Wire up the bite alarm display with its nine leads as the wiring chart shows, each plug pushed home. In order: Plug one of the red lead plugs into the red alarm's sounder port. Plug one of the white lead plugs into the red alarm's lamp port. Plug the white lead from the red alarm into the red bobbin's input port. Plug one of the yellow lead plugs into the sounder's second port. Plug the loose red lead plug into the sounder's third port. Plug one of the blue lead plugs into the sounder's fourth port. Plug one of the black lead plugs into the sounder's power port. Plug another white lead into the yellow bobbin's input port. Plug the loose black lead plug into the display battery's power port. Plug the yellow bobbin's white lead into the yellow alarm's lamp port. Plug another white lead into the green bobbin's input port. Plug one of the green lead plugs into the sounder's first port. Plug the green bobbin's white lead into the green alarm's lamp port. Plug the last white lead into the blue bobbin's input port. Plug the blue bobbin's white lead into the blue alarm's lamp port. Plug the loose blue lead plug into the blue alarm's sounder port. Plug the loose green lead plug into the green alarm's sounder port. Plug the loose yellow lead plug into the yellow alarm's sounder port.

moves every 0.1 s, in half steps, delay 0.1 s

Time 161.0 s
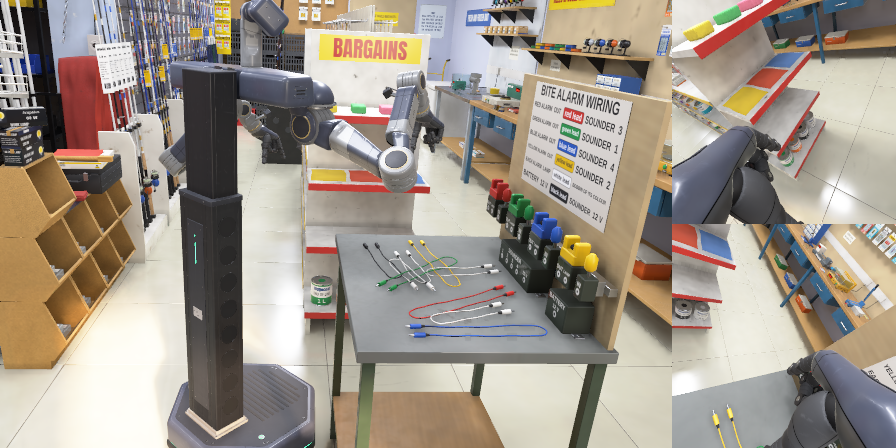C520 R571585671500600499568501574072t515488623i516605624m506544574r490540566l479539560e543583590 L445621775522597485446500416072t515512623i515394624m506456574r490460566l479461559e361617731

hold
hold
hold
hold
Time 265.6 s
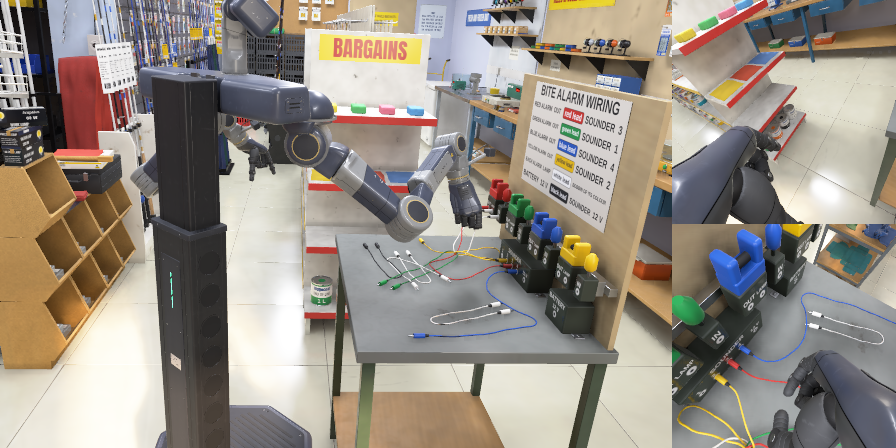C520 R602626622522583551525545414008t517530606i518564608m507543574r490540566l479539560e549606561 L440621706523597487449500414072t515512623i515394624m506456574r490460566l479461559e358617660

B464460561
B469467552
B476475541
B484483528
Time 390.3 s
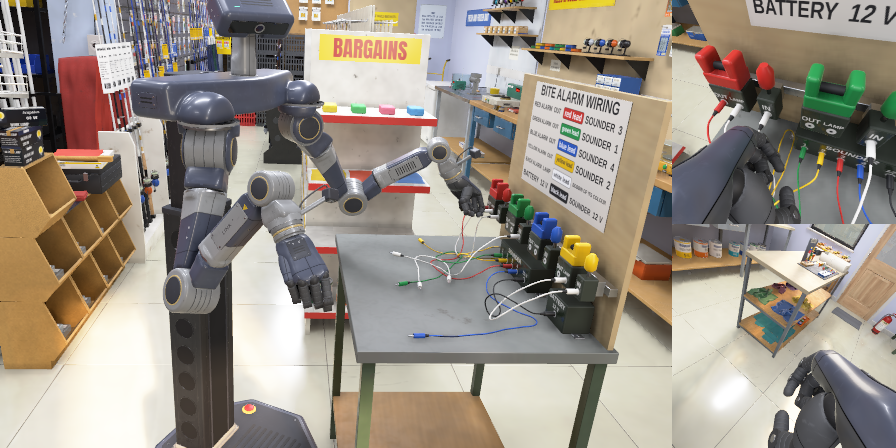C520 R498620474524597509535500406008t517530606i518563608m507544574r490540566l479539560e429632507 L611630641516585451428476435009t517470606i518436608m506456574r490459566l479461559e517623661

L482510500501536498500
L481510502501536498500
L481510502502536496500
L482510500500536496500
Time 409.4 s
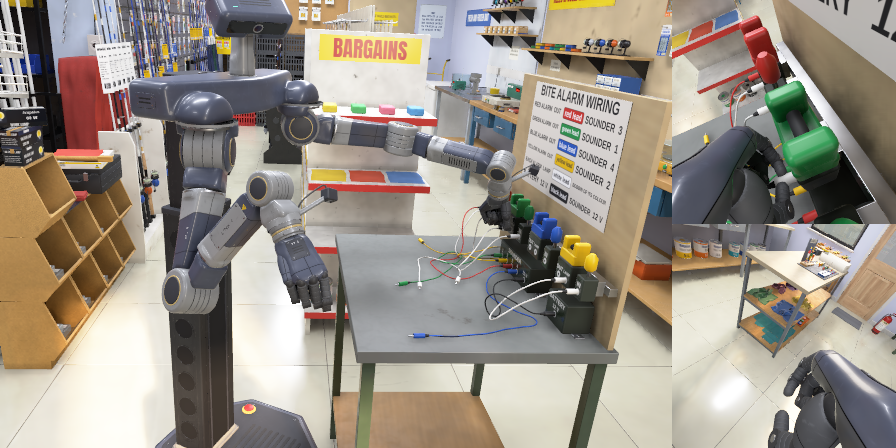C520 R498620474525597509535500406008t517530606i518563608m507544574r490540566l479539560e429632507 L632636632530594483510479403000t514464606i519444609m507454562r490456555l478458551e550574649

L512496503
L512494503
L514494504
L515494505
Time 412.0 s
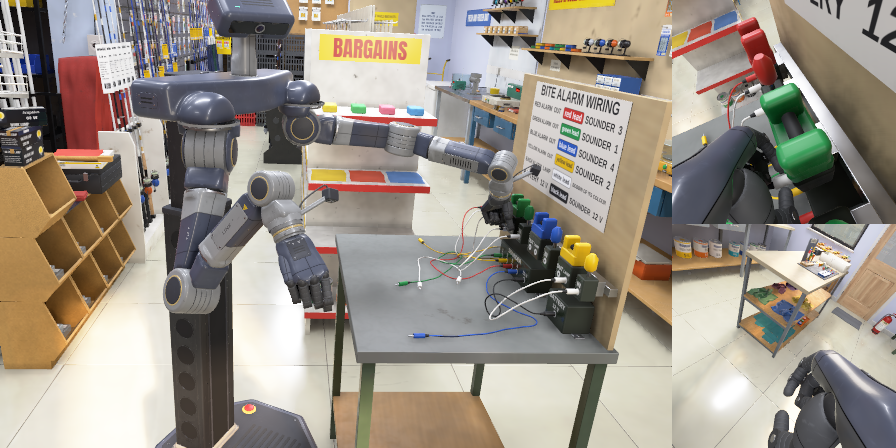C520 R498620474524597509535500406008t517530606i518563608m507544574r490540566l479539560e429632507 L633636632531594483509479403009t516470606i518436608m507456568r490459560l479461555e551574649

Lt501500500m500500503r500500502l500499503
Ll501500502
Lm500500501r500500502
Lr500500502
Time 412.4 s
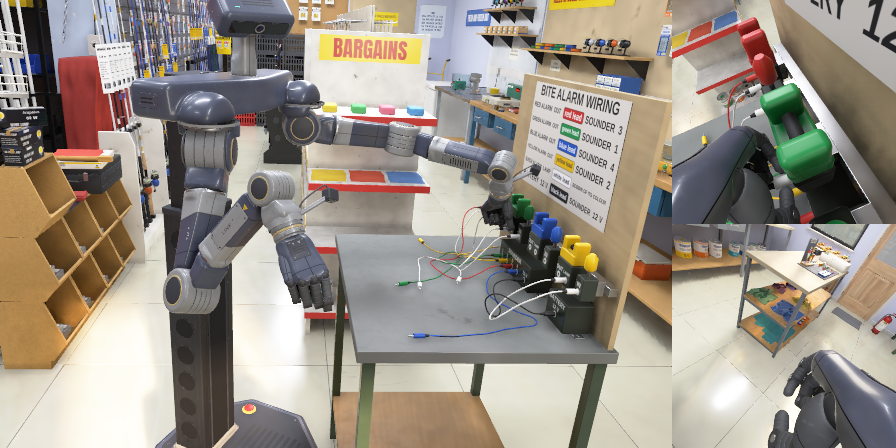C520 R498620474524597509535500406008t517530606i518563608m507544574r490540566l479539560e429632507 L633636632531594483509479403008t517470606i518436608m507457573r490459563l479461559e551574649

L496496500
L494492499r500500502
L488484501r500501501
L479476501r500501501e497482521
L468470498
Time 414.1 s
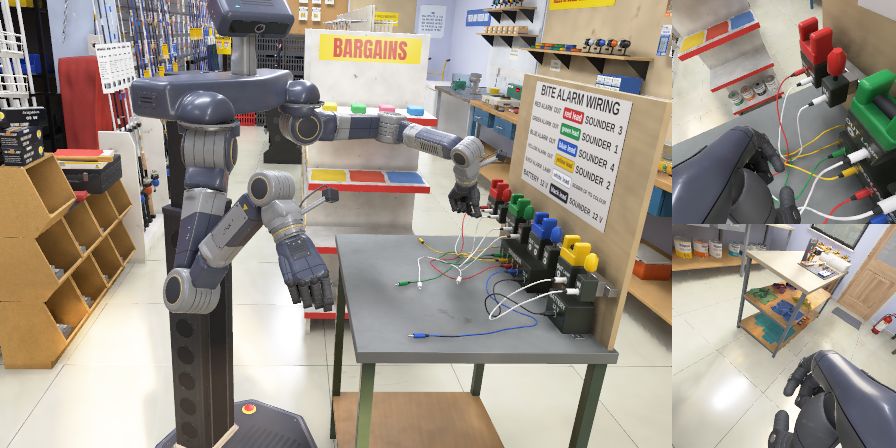C520 R498620474524597509535500406008t517530606i518563608m507544574r490540566l479539560e429632508 L607627630531594483510479403008t517470606i518436608m507457574r490460566l479461559e544569670

L498498499e498542495
Le496562489
Le493568486
Le491570481
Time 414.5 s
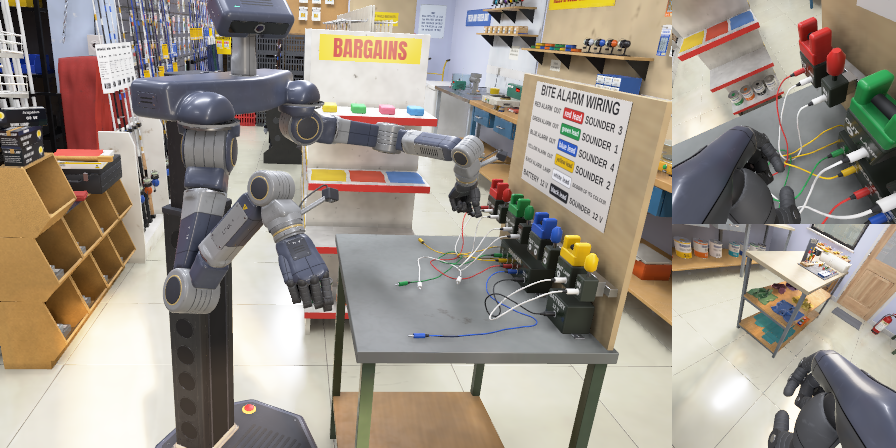C520 R498620474524597509535500406008t517530606i518563608m507544574r490540566l479539560e429632507 L607627630530594483509479403008t517470606i518436608m507457574r490460566l479461559e543577669

Le491564476
Le491558472
Le490556469
Le489552466
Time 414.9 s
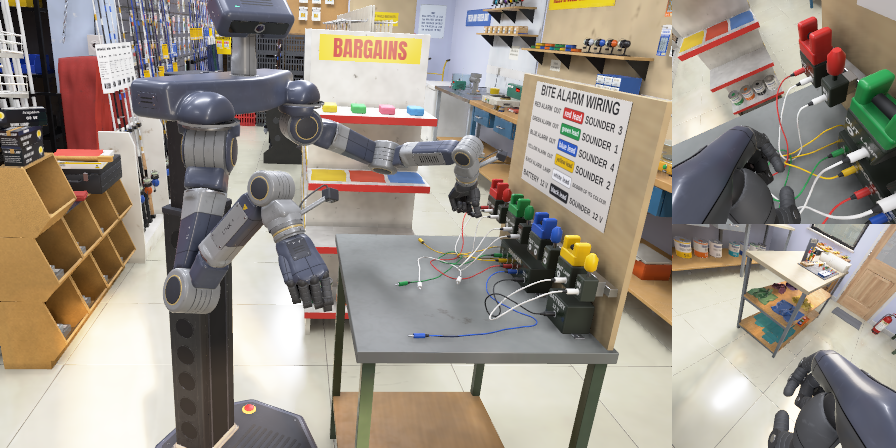C520 R498620474524597509535500406008t517530606i518563608m507544574r490540566l479539560e429632508 L607627630530594483510479403008t517470606i518436608m507457574r490460566l479461559e541591665

Le492540470
hold
hold
L499498502
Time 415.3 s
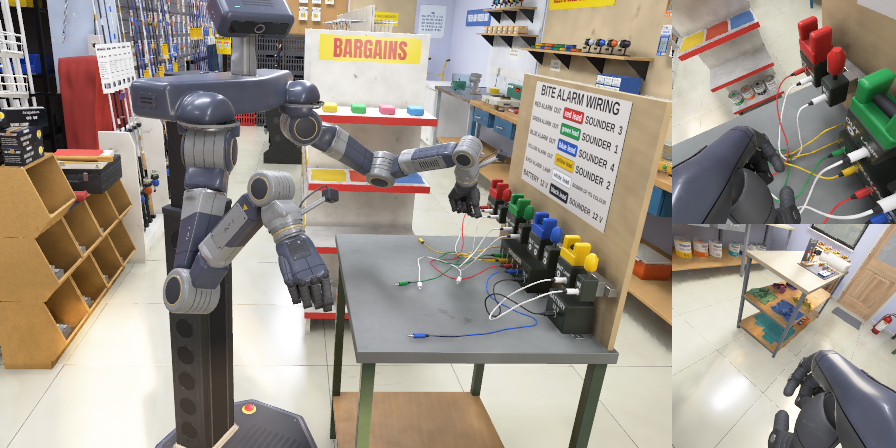C520 R498620474524597509535500406008t517530606i518563608m507544574r490540566l479539560e429632507 L607627630530594483509479403008t517470606i518436608m507457574r490460566l479461559e539600659

B502497499
B507488498
B513476498
B519465497
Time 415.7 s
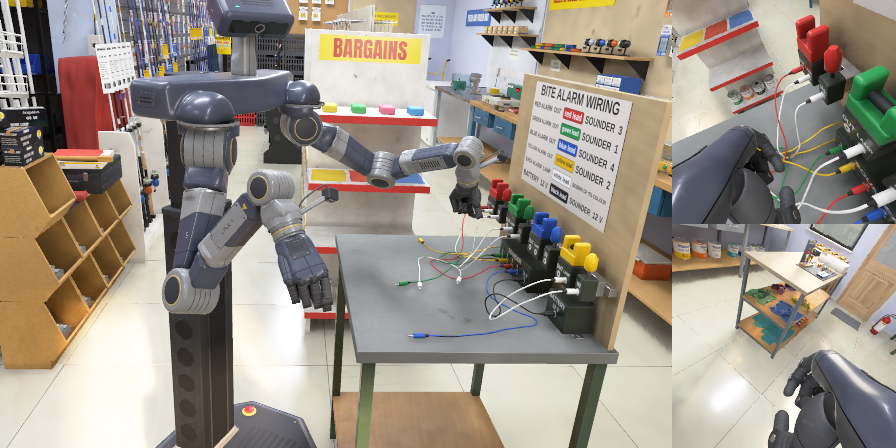C520 R498619471524597508534499406008t517530606i518563608m507544574r490540566l479539560e429632505 L608627627531594482509479403008t517470606i518436608m507457574r490460566l479461559e540600657

B524456495
B527450494
B529447495
B528448495
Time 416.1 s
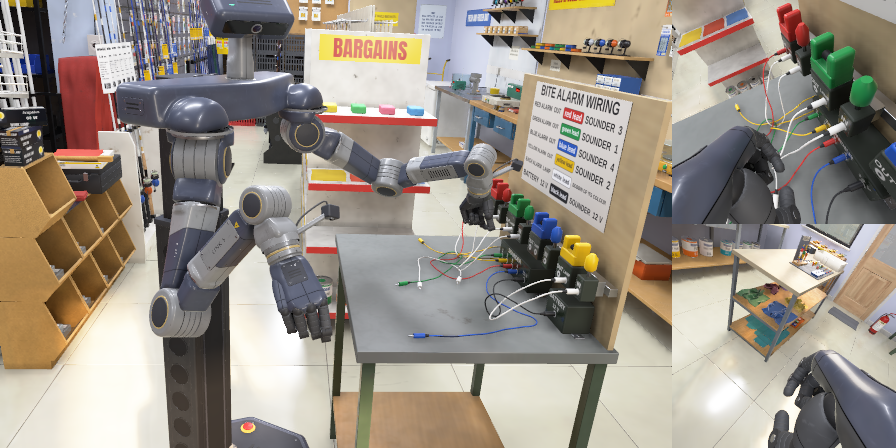C520 R498621445525597508533500406008t517530606i518563608m507544574r490540566l479539560e429632484 L610627600530594483508480402008t517470606i518436608m507457574r490460566l479461559e542599634

B526452495
B523458495
B519465497
B513476498
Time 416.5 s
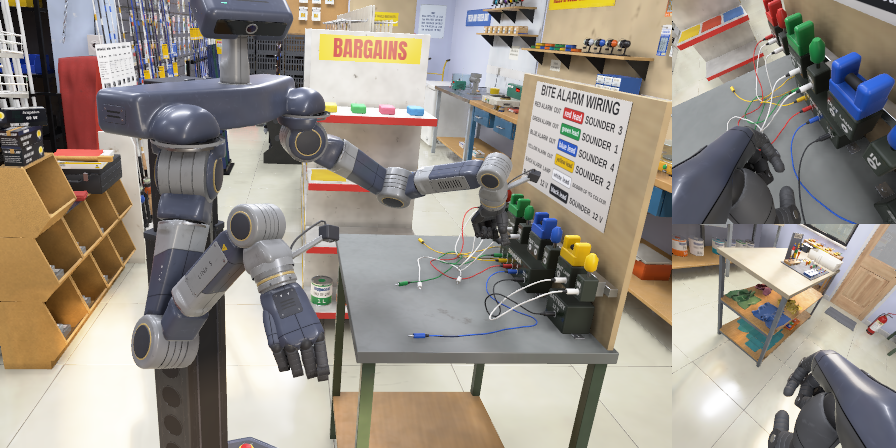C520 R497621421525597508532500405008t517530606i518563608m507544574r490540566l479539560e429632460 L611627574530594483506480402008t517470606i518436608m507457574r490460566l479461559e544600608

B507488499
hold
hold
hold
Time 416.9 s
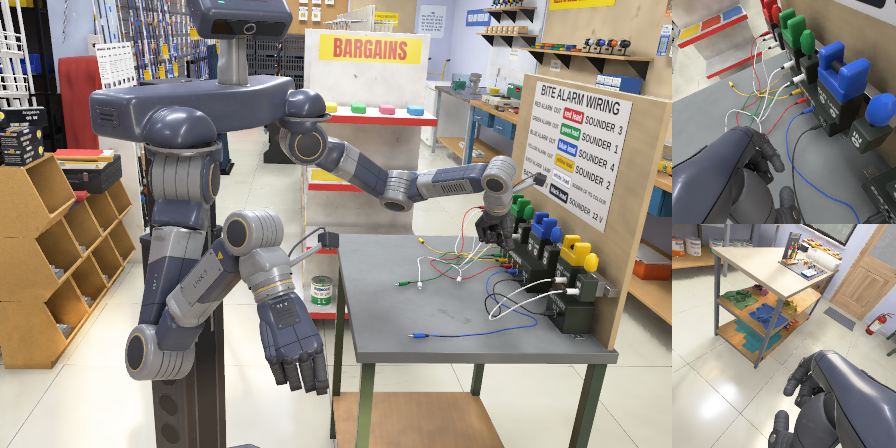C520 R497620416525597508531500405008t517530606i518563608m507544574r490540566l479539560e430632452 L612627569530594482506480402008t517470606i518436608m507457574r490460566l479461559e544600600

hold
hold
hold
hold
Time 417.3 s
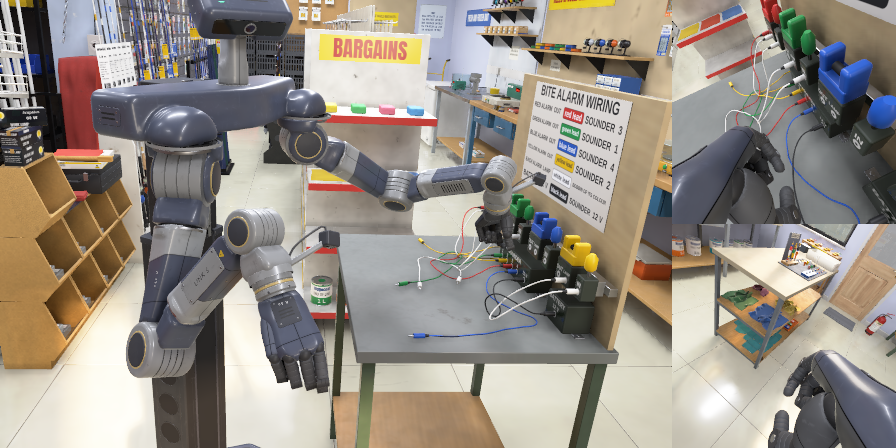C520 R497620416525597508531500405008t517530606i518563608m507544574r490540566l479539560e430632452 L612627569530594482506479402008t517470606i518436608m507457574r490460566l479461559e545600600

hold
hold
hold
L496498503500504500500
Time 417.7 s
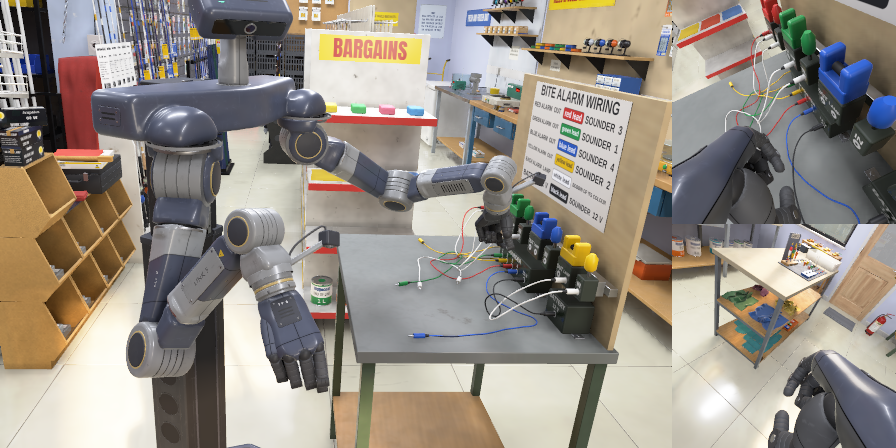C520 R497620416525597508531500405008t517530606i518563608m507544574r490540566l479539560e430632452 L612627569530594482506479402008t517470606i518436608m507457574r490460566l479461559e545600600

L495500506501508498500
L493500515502516496500
L493500521504522497500
L492500527504528497500
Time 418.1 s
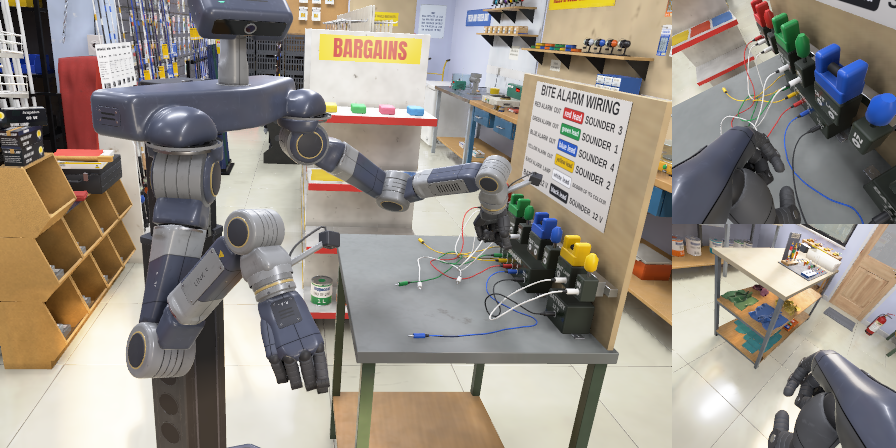C520 R497620416525597508531500405008t517530606i518563608m507544574r490540566l479539560e430632452 L611627571530593480497481402008t517470606i518436608m507457574r490460566l479461559e543601603

L491500529502532496500
L488500530502532496500
L486500529503532495500e465508547
L489500528503534495500
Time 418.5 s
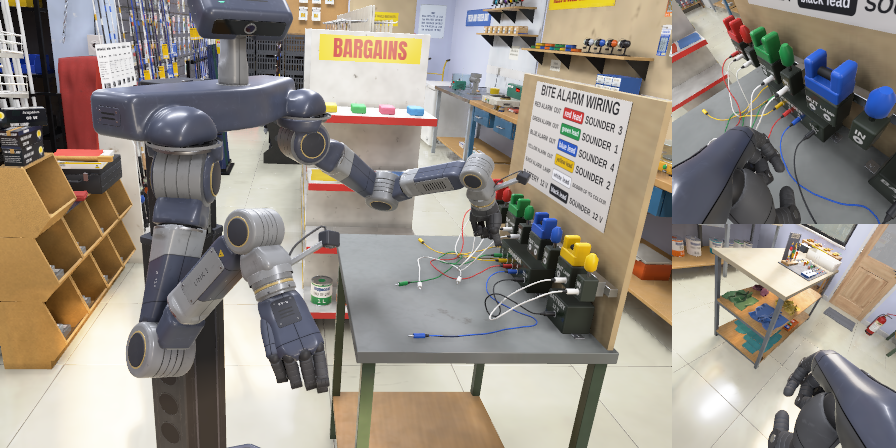C520 R497620416525597508531500405008t517530606i518563608m507544574r490540566l479539560e430632452 L609627577527593476473483405008t517470606i518436608m507457574r490460566l479461559e536603612

L491500529503534495500
L491500529500532496500
L488500530500532496500
L488500530501534494500
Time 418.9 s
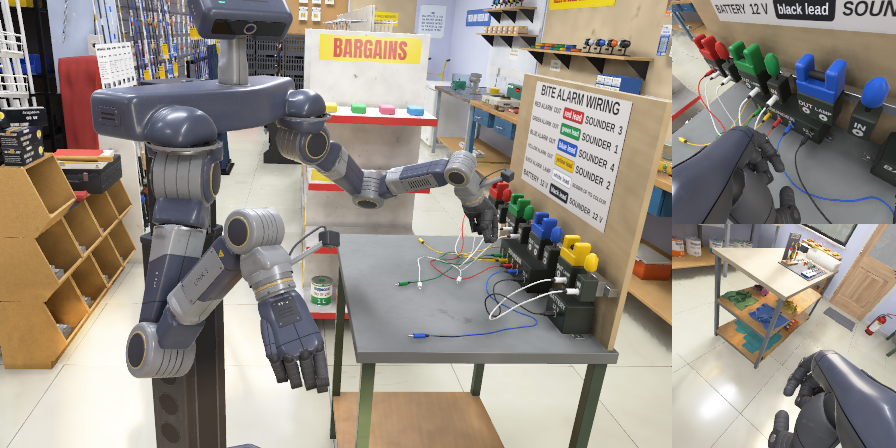C520 R497620416525597508531500405008t517530606i518563608m507544574r490540566l479539560e430632452 L607627583523592470449485415008t517470606i518436608m507457574r490460566l479461559e527606622

L489502528501534494500e453506533
L491500529501532494500
L491500529500532496500
L491502529498534495500
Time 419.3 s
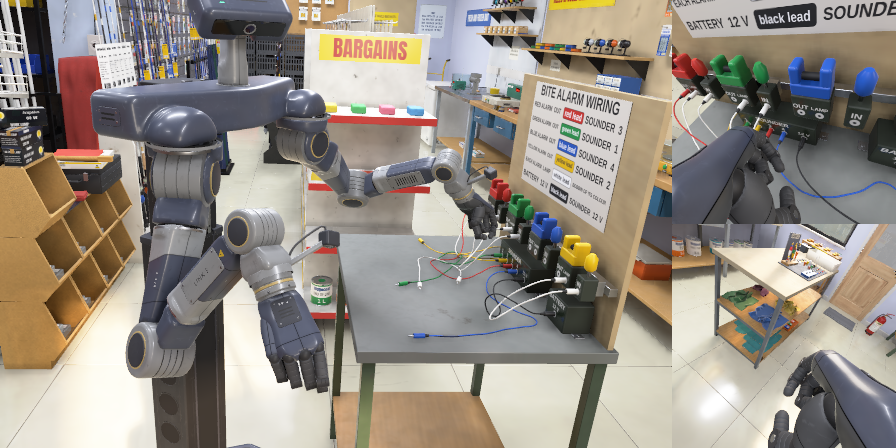C520 R497620416525597508531500405008t517530606i518563608m507544574r490540566l479539560e430632452 L605628589519592465429489431008t517470606i518436608m507457574r490460566l479461559e517608629

L491500529498534495500
L488500530498534495500e462498520
L488500530498534495500
L489502528498532495500
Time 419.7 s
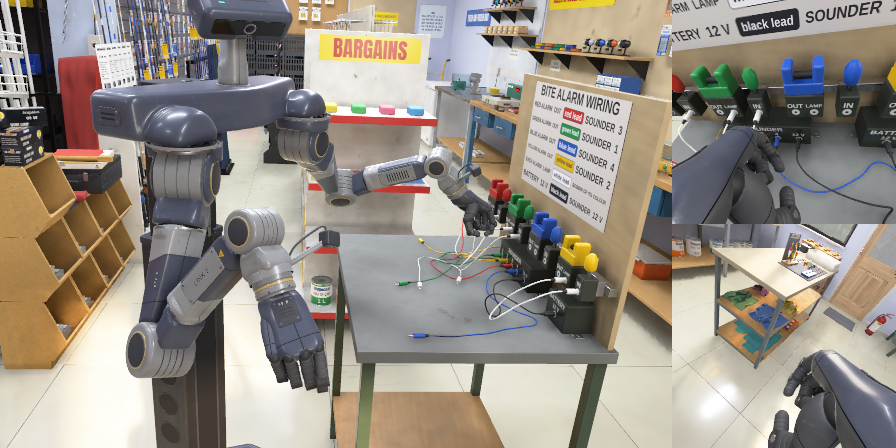C520 R497620416525597508531500405008t517530606i518563608m507544574r490540566l479539560e430632452 L603628595512591460413491452008t517470606i518436608m507457574r490460566l479461559e507609634

L490504526498532495500
L492512527498534495500
L492522527497534496500
L491534524497534496500
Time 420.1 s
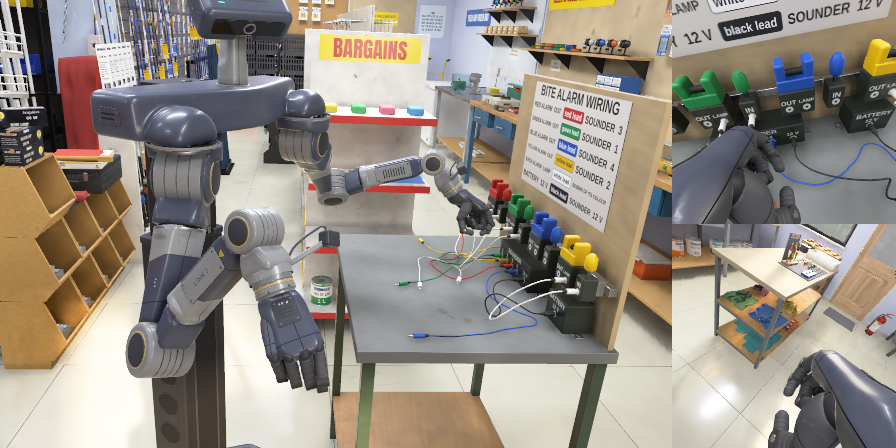C520 R497620416525597508531500405008t517530606i518563608m507544574r490540566l479539560e430632452 L601631601505590456403494476008t517470606i518436608m507457574r490460566l479461559e501609636

L492542523496534494500e490506498
L492548523496534494500
L492552523495534496500
L491554520497534496500
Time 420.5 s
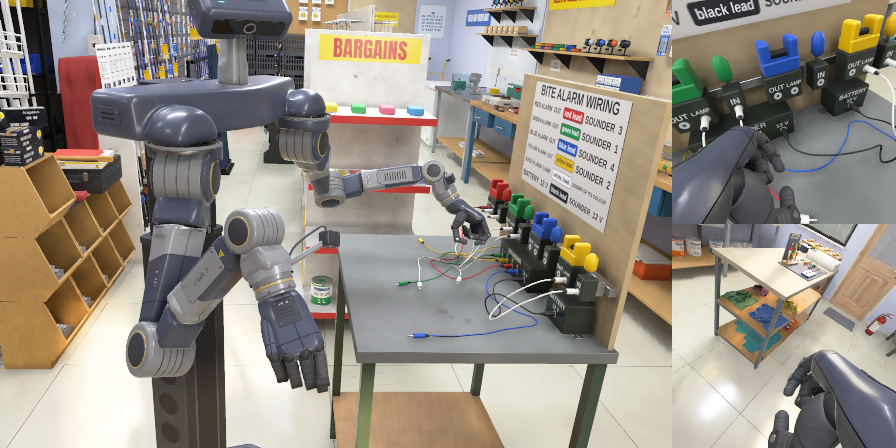C520 R497620416525597508531500405008t517530606i518563608m507544574r490540566l479539560e430632452 L599641606496588453400497502008t517470606i518436608m507457574r490460566l479461559e499610635

L493552521497534496500
L492546516496532498500
L493538515496526498500
L494528513499518497500
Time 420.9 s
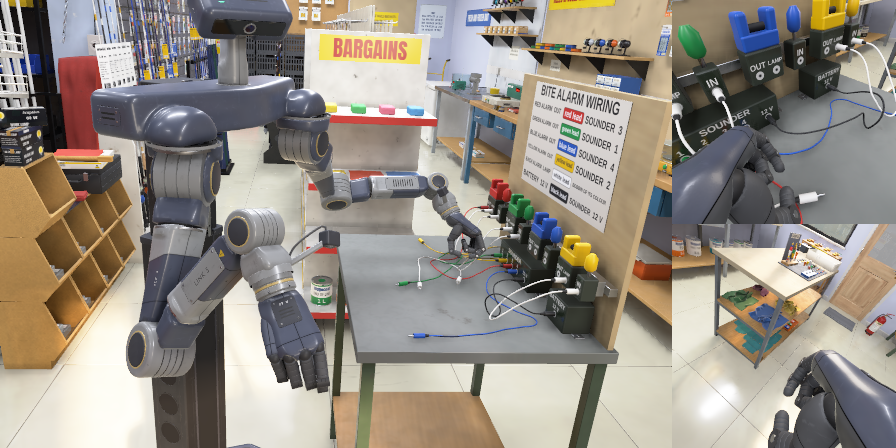C520 R497620416525597508531500405008t517530606i518563608m507544574r490540566l479539560e430632452 L598652610486587452404499526008t517470606i518436608m507457574r490460566l479461559e504611633

L496516509499512497500
L496506503
hold
hold
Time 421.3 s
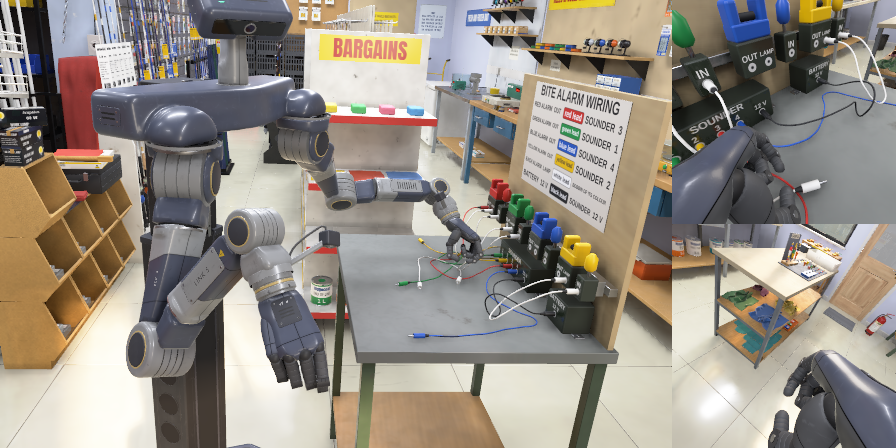C520 R497620416525597508531500405008t517530606i518563608m507544574r490540566l479539560e430632452 L597655612483586453406500534008t517470606i518436608m507457574r490460566l479461559e507611632

L495508491500502500500
L491520481500504500500
L489532473500506500500e497510492
L488538468500508500500
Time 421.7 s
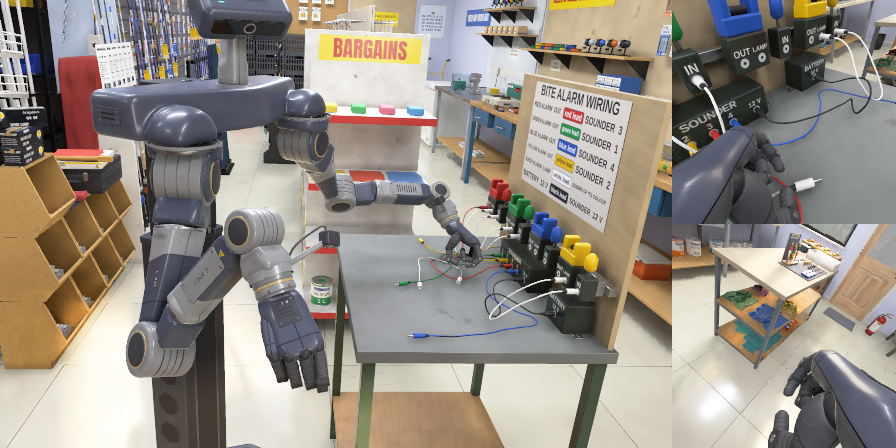C520 R497620416525597508531500405008t517530606i518563608m507544574r490540566l479539560e430632452 L596658609482586453407500536008t517470606i518436608m507457574r490460566l479461559e507612631

L490536478500506500500
L494530489
L495520496
L496512498
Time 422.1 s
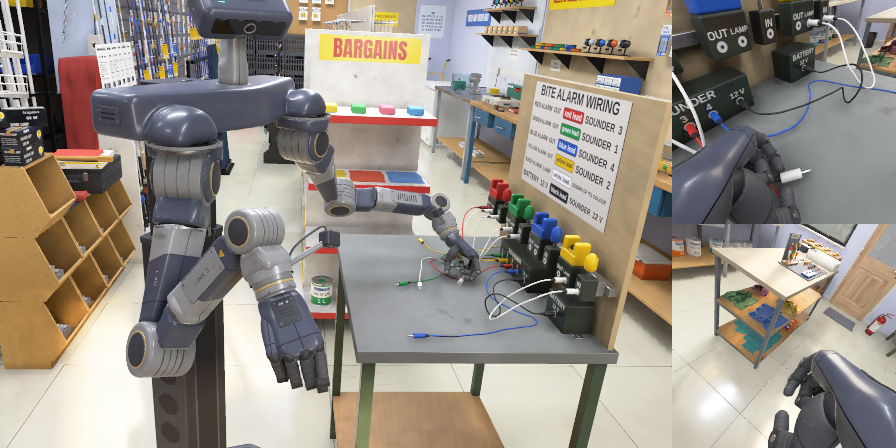C520 R497620416525597508531500405008t517530606i518563608m507544574r490540566l479539560e430632452 L595665605480586454408500539008t517470606i518436608m507457574r490460566l479461559e507614629

hold
L496502498
Lt500496500i501504500
Lt500495500i501505500
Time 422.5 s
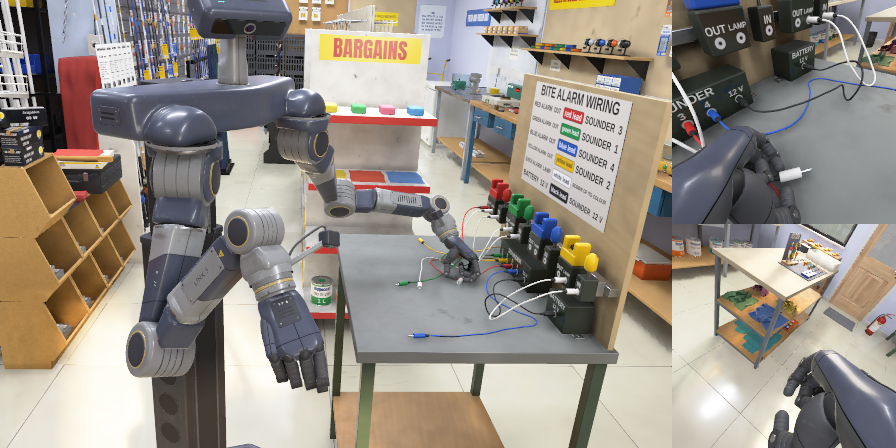C520 R497620416525597508531500405008t517530606i518563608m507544574r490540566l479539560e430632452 L595667605481587454408500539008t518470606i518436608m507457574r490460566l479461559e507615628

Li501505500
Li500505500
Li500503500
Lt500502499i500502499
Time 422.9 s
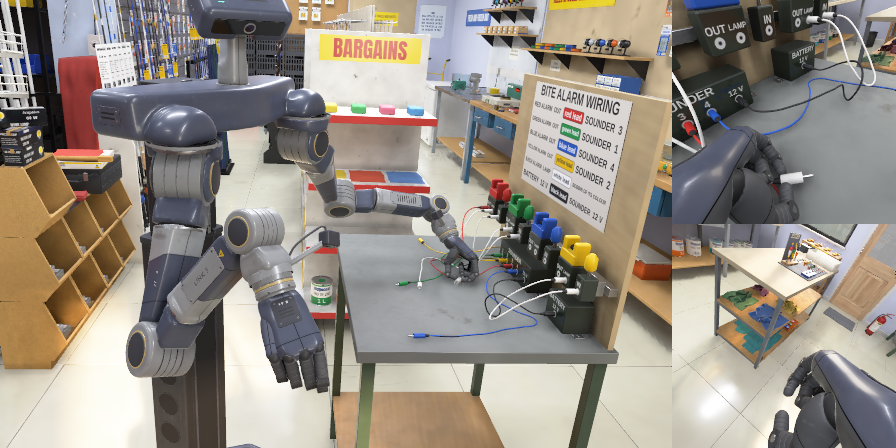C520 R497620416525597508531500405008t517530606i518563608m507544574r490540566l479539560e430632452 L595667605481587454408500539001t518466607i518442608m507457574r490460566l479461559e507615628

Lt500498498i501504497m500500498r500500498l500500499
Lt500497498i501505497m500500497r500500497l500500497
Lm500500497
Li500504499m500500497r500500497
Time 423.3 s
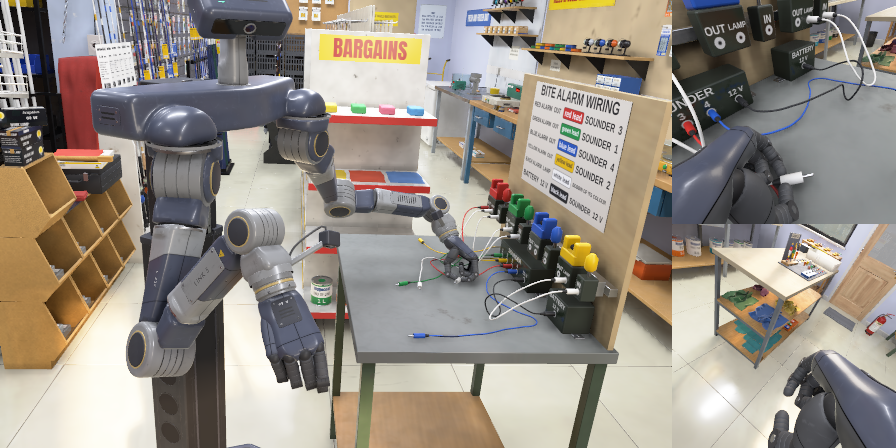C520 R497620416525597508531500405008t517530606i518563608m507544574r490540566l479539560e430632452 L595667605481587454408500539001t518466606i519443607m507457572r490460564l479461558e507615628

Lt500497499m500500497r500500497l501499498
L498494499m500500497l501499498
L498486499t500496499m500500497r500500497l501499498
L498478499t500497499m500500497l500500498
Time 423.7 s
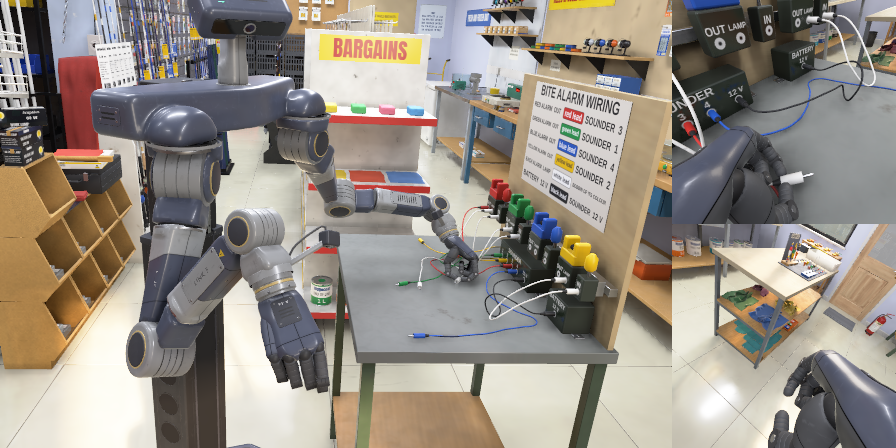C520 R497620416525597508531500405008t517530606i518563608m507544574r490540566l479539560e430632452 L595666605480586454408500539001t518466606i519444608m507457568r490460561l479460555e507615628

L497472501t500498499i500503499m500499498r500499498l500499498
L497466501m500499500r499498500l500499500
L498466499m500500502l500500501
L498478499t500497499
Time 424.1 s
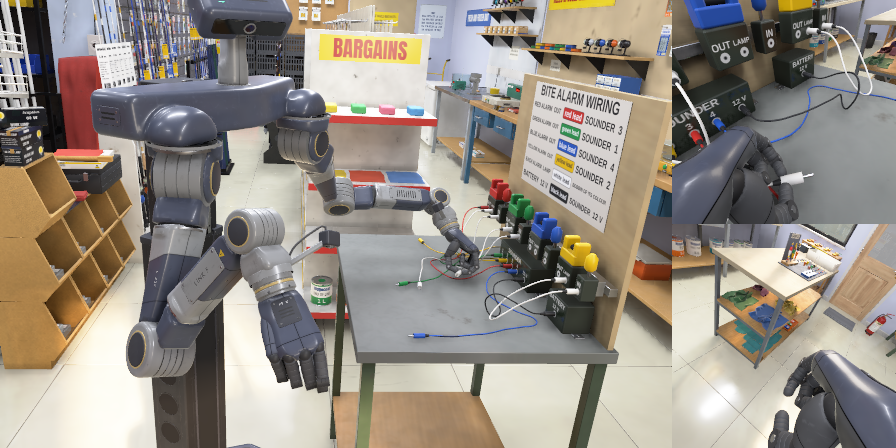C520 R497620416525597508531500405008t517530606i518563608m507544574r490540566l479539560e430632452 L595660605481587454408500539001t518466607i518444608m507456566r490459559l479459554e506614629

hold
hold
hold
L499492497500496500500t501495497i501505497r500500501
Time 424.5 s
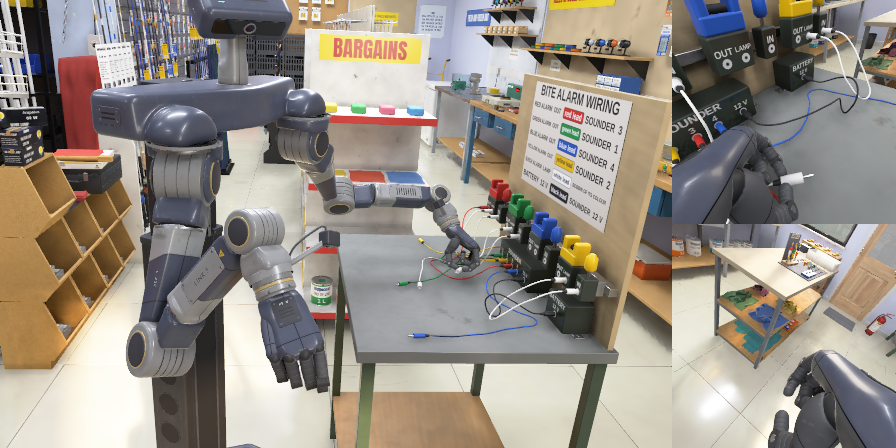C520 R497620416525597508531500405008t517530606i518563608m507544574r490540566l479539560e430632452 L595659605480586454408500539001t517466607i518444608m507456567r490458560l478460555e506613630

L502484496502492501500t501492496i502508496m500500499r500500499l500500499
L503474495502484501500t501490495i502510495m500499498r500500498l500499498e485498508
L504466491501476503500m500500497e480498510
L507458490501472503500m500500497r500499498l500499498e480498510
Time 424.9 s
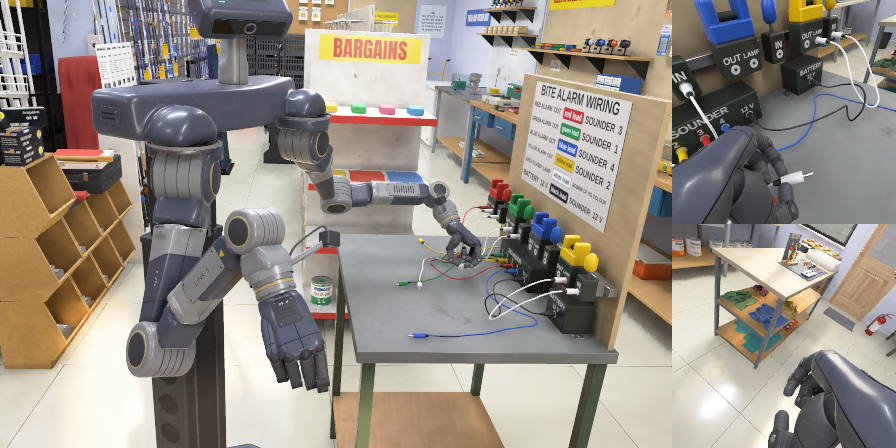C520 R497620416525597508531500405008t517530606i518563608m507544574r490540566l479539560e430632452 L596655604484587453405499530001t518466606i519445608m507456566r490458558l478459553e504613631

L508452488501468503500t501488494i502511494m500499498r500499498
L510448487501466503500t501486492i502513492m500499498
L509448486501464503500t502484491i503514491l501500499
L509448486498464504500t502482490i504516489
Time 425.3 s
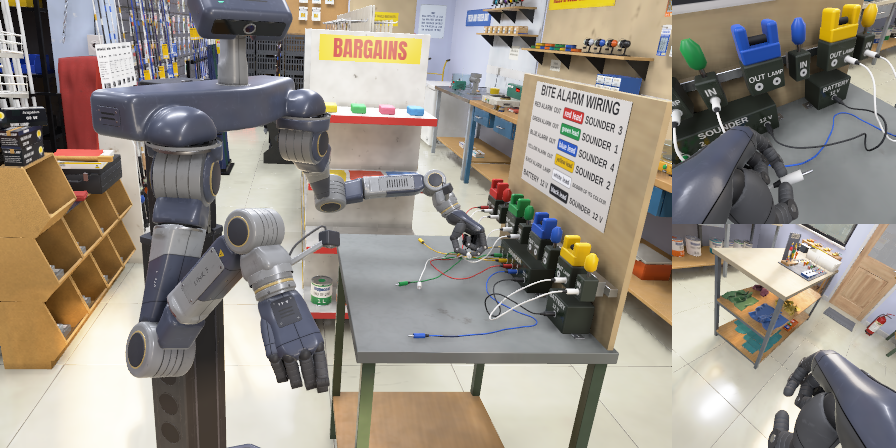C520 R497620416525597508531500405008t517530606i518563608m507544574r490540566l479539560e430632452 L599646602493587451400497509000t518465606i519445608m507455563r490457557l478458552e500613633

L510448487498466504500t502480488i503518487
L510450487498466504500t502479487i504519486e507484510
L509454485498464504500e511484510
L508464482498464504500
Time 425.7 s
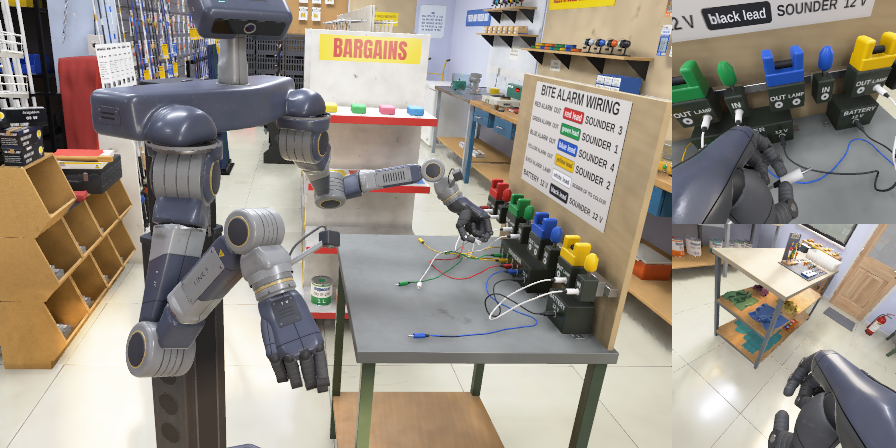C520 R497620416525597508531500405008t517530606i518563608m507544574r490540566l479539560e430632452 L602633599505586450403493479000t518465606i519445609m507455563r490457556l478458551e499611635

L509474480498466504500
L510484478498466504500
L510492478499464502500
L510498478499464502500t502483490i504516489r500499499l500500499
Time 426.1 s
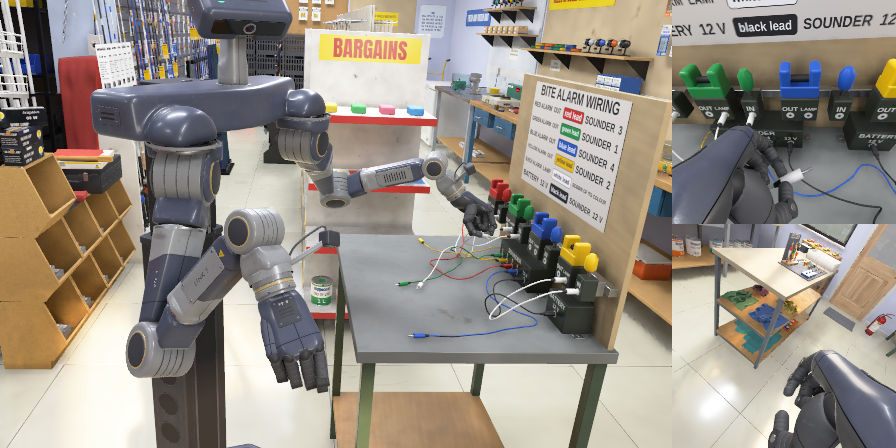C520 R497620416525597508531500405008t517530606i518563608m507544574r490540566l479539560e430632452 L605629594516586452412491453000t518465606i519445609m507455563r490457556l478458551e503610634

L511500476498466504500t501487493i503513492m500500499e534500485
L511498476496466503500t501490495i502510494e536498484
L509498476496464503500e539500478
L509498476497464501500e540500475
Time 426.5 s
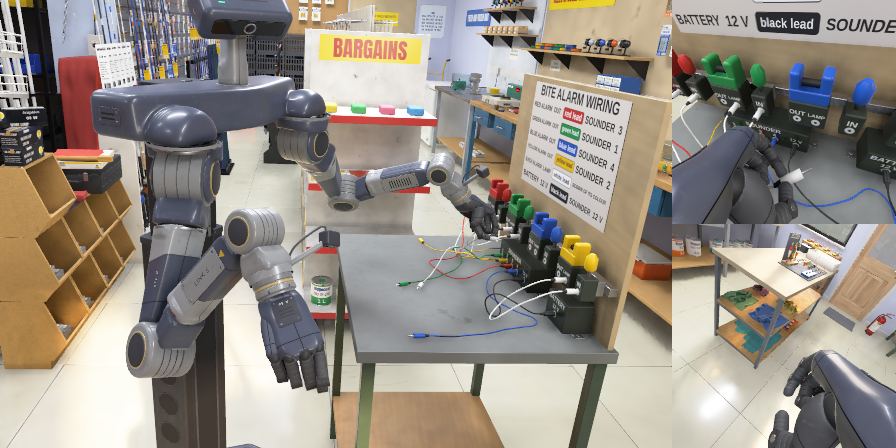C520 R497620416525597508531500405008t517530606i518563608m507544574r490540566l479539560e430632452 L608629590527586456428488432000t518465606i518445609m507455562r490457555l478458551e510611630

L510498474497464501500t501489494i502511493m500500501e543498474
L510498474498464504500t501487493i503513492
L511498476498466504500t501490495i501511494
L513500477497466501500
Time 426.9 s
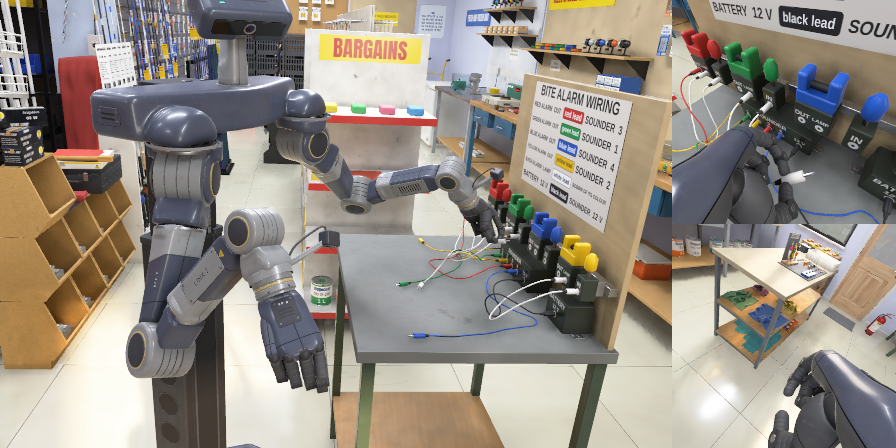C520 R497620416525597508531500405008t517530606i518563608m507544574r490540566l479539560e430632452 L611629584536586463449485415000t517465607i521445609m507455563r490457555l478458550e519611624

L517504477497464501500
L523510475497464501500
L528514473496466500500e548486454
L532516473496466500500e549482452
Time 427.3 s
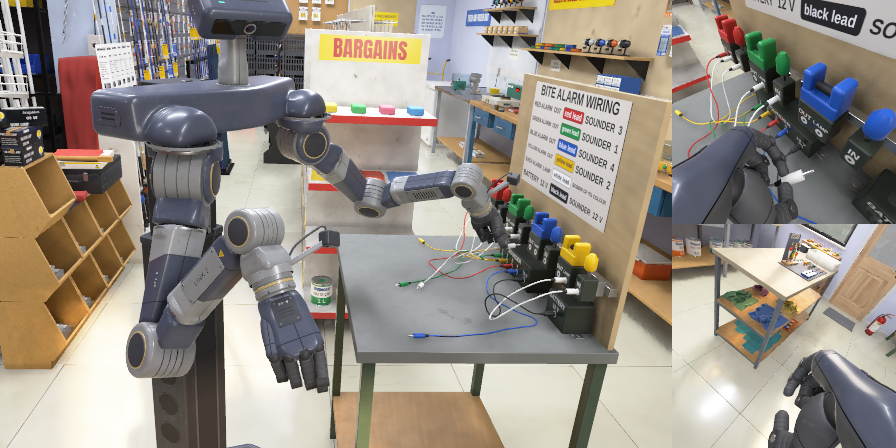C520 R497620416525597508531500405008t517530606i518563608m507544574r490540566l479539560e430632452 L617630579544585472474483405000t518465607i521445609m507455563r490457555l478458550e529610616

L535518477497466501500e547482447
L532518478497470501500e541484446
L527516480498474499500e534484452
L519512487498482499500
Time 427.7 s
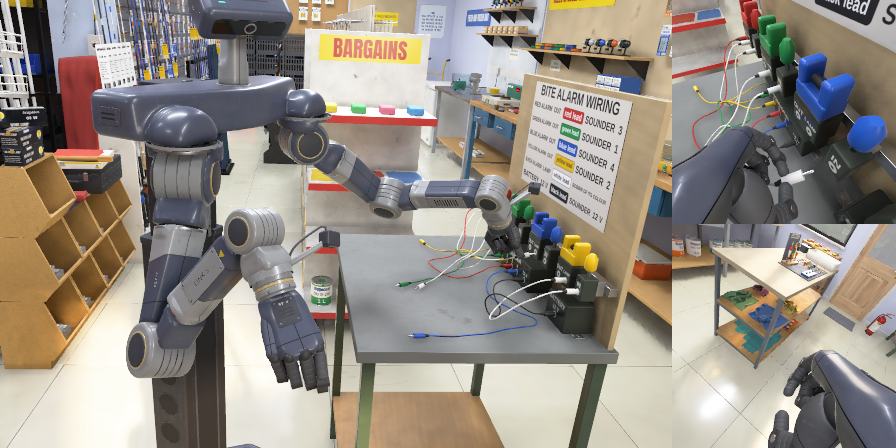C520 R497620416525597508531500405008t517530606i518563608m507544574r490540566l479539560e430632452 L625635574549585482498480402000t518465607i521445609m507455563r490457555l478458550e539606605

L511504492498488499500
L504500497
hold
hold
